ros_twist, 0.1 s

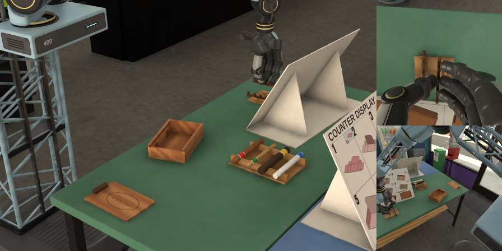R 696 465 76, 1 0 -100, 7 100 0, 2, tips 0 -15 175, 30 10 178, 0 10 179, -30 10 178. Base. Camera 1597 -1249 893, -52 72 -46, 82 57 -4

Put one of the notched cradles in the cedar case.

twist: {linear: {x: -0.019, y: -0.246, z: 0.045}, angular: {x: 0.00, y: 0.00, z: 0.00}}
gripper: {position: 0.000}
thumb: {thumb_x: 0.000, thumb_y: 0.000, thumb_z: 0.000}
index: {index_x: 0.000, index_y: 0.000, index_z: 0.000}
middle: {middle_x: 0.000, middle_y: 0.000, middle_z: 0.000}
ring: {ring_x: 0.000, ring_y: 0.000, ring_z: 0.000}
cmd_vel: {linear: {x: 0.000, y: 0.000}, angular: {z: 0.00}}
